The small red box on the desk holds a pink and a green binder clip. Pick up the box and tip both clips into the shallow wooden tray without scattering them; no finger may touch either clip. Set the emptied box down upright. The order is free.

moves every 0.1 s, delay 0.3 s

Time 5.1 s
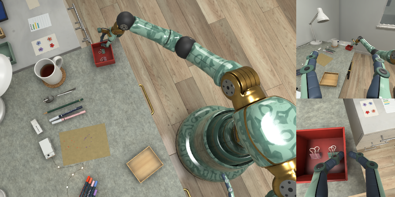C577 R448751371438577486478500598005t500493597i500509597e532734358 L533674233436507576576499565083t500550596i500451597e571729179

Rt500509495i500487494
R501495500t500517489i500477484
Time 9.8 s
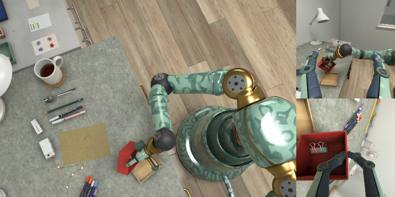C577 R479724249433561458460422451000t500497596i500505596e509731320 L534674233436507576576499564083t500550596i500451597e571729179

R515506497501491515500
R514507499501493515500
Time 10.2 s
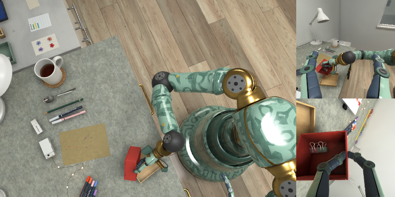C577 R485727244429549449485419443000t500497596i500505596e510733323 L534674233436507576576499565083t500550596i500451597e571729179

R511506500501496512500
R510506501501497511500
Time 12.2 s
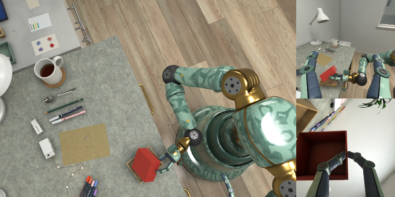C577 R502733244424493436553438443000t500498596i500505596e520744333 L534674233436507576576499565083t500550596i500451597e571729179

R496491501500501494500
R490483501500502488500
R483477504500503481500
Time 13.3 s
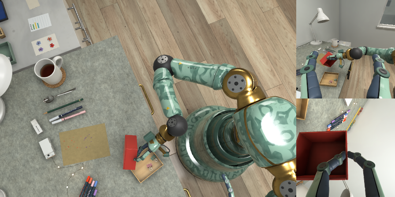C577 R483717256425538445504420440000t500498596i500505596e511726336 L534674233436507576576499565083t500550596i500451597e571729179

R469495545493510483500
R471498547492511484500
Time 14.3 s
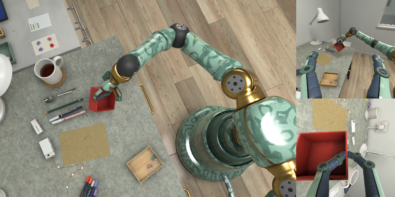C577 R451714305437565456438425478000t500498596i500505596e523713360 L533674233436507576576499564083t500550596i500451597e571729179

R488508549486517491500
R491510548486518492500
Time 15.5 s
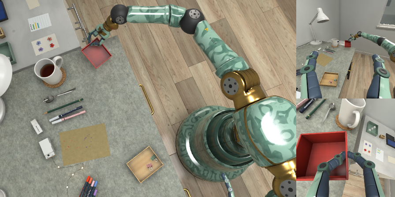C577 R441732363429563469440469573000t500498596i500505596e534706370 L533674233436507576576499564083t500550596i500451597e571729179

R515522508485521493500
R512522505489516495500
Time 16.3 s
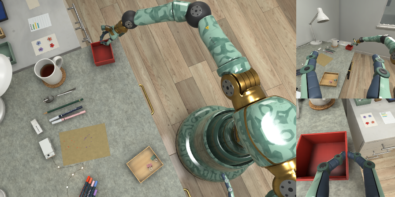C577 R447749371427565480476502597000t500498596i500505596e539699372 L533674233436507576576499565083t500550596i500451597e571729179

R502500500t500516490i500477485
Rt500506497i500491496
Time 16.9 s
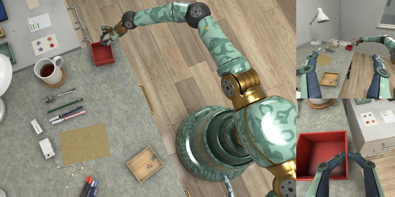C577 R447750371427566480476503597000t500496596i500506596e538700372 L534674233436507576576499565083t500550596i500451597e571729179

R505491500t500470500i500528500
R509484501i500524500
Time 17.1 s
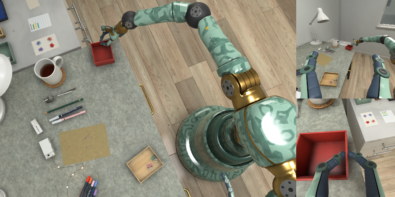C577 R447750371427566480476503597002t500495596i500508596e538700372 L533674233436507576576499565083t500550596i500451597e571729179

R514473503
R519464504
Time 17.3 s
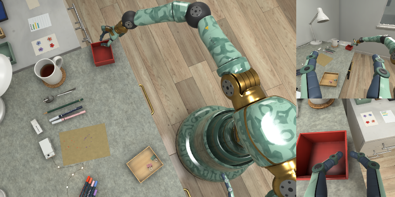C577 R448749371427566480476503597019t500485597i500515597e538700372 L533674233436507576576499564083t500550596i500451597e571729179

R522459505e522470503
R522458506i500501500e525479504
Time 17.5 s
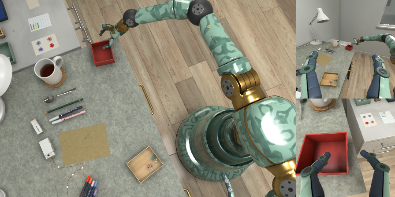C577 R450744372427566480476503597056t500466596i500533597e541693373 L533674233436507576576499565083t500550596i500451597e571729179

R519464505
R515472504
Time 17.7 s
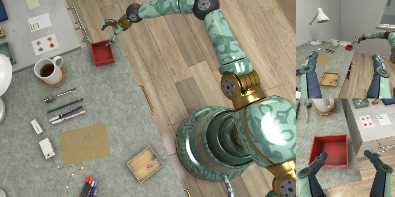C577 R453737373427566480476503597059t500465596i500535597e543688373 L533674233436507576576499564083t500550596i500451597e571729179

R509484501
hold
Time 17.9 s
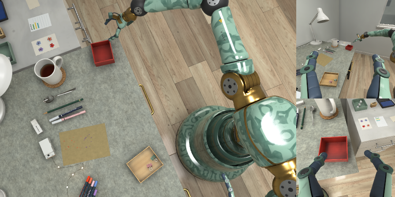C577 R458729374427565480476503597060t500464596i500535596e548684374 L534674233436507576576499564083t500550596i500451597e571729179

hold
R501499500
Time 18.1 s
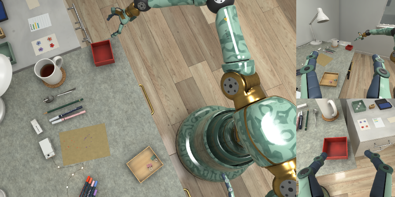C577 R460723375427566480476503597060t500464596i500535597e553680374 L534674233436507576576499565083t500550596i500451597e571729179

hold
hold
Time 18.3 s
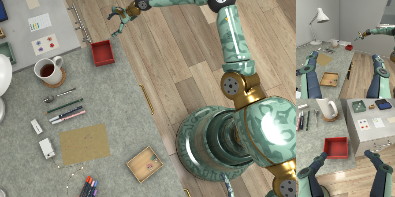C577 R460723375427566480476503597060t500464596i500535597e553679374 L533674233436507576576499565083t500550596i500451597e571729179

hold
hold
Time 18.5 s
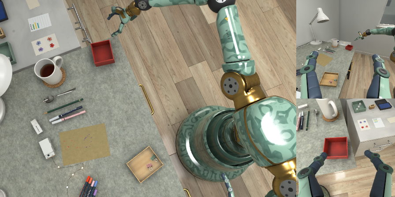C577 R460723375427566480476503597060t500464596i500535597e553679374 L533674233436507576576499564083t500550596i500451597e571729179

hold
hold
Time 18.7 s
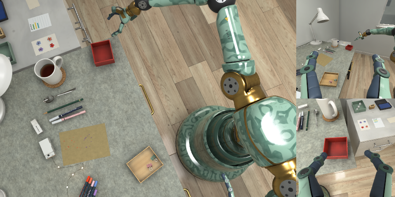C577 R460723375427566480476503597060t500464596i500535597e553679374 L533674233436507576576499564083t500550596i500451597e571729179

hold
hold
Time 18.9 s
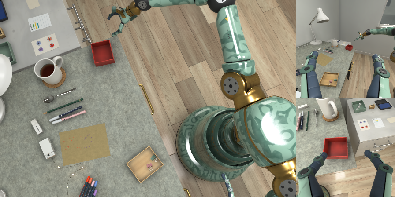C577 R460723375427566480476503597060t500464596i500535597e553679374 L533674233436507576576499564083t500550596i500451597e571729179

done
